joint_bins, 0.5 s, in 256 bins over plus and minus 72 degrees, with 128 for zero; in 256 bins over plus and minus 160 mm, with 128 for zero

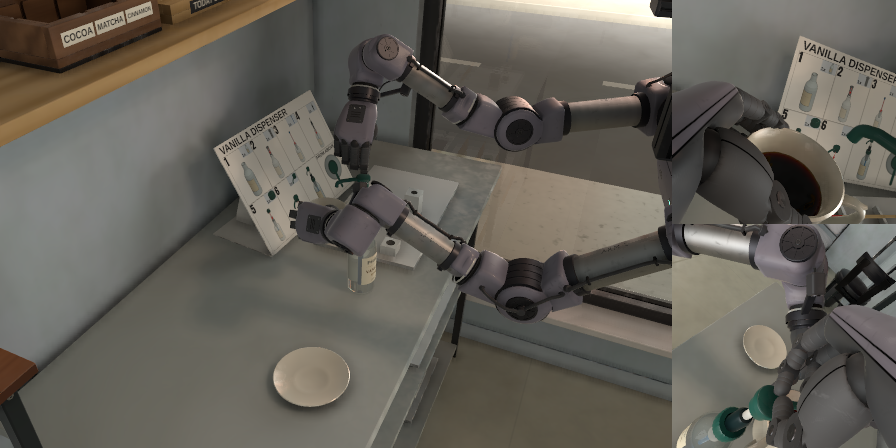R joints 76 -18 47 33 -109 -60, 644 19 1090, 0 0 -100, -3 100 0, 0, tips 16 36 109, 21 50 110, 5 44 75, -11 40 66, -27 38 59. L joints 44 -5 75 40 -71 26, 712 57 995, 1 -84 -54, -100 0 -1, 87, tips 14 5 125, 25 -99 126, 5 -95 126, -15 -91 121, -37 -90 109. Torso joints 400. Base. Camera 389 1059 1694, 24 -79 -57, -96 -29 0

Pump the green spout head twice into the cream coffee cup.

127 128 129 128 128 128 0 128 131 127 128 126 127 128 128 126 128 128 126 128 128 127 128 128 128 128 128 128 192 128 128 128 128 128 128 128 128 128 128 128 128 128 128 128 128 128 128 128
